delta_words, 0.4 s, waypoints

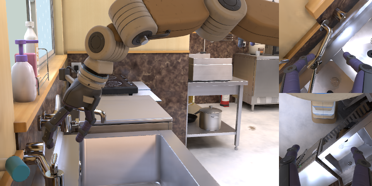R 378 42 1099, 0 100 0, -57 0 -82, 126, tips 0 -74 146, 0 74 147. L -165 238 642, -44 89 13, 54 14 83, 71, tips 0 53 146, 0 -35 145. Camera 1250, 0 20 98, 100 -1 0

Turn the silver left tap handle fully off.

R left 2 tipaway 0 L right 46 up 60 away 10 tipaway 0 open 18t500501500i500483502
